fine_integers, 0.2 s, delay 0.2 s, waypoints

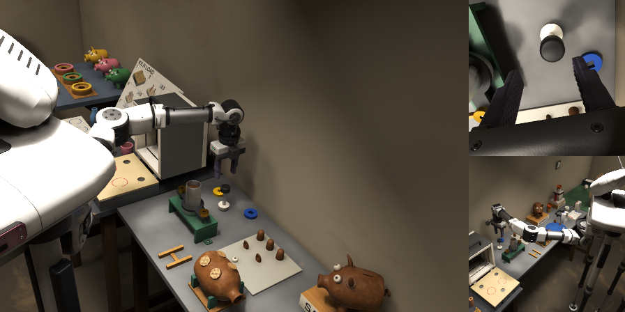R 859 -37 159, 0 1 -100, 93 -38 -1, 53. Base. Camera -212 -686 1012, 73 42 -53, 54 -83 8
85920,-3709,15946,-25970,-17456,-50,5283,0,0,0

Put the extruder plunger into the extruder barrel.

86630,-3880,12928,-26006,-17463,-86,5283,-2,-26,0
